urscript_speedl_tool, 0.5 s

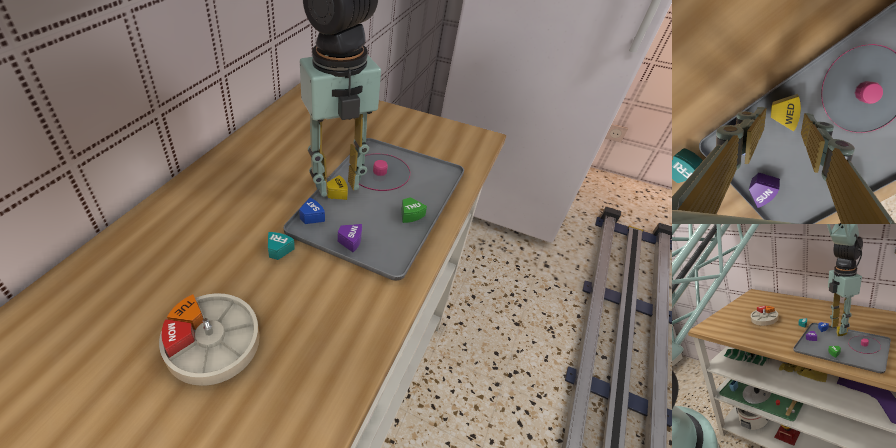R 10 558 714, 0 100 0, 95 0 31, 54. Camera 611, 1 69 72, 100 -1 0

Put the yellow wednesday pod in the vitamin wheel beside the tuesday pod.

speedl(in_tool([0.001, -0.001, 0.006, 0.00, 0.00, 0.00]), a=5)
rq_move(211)
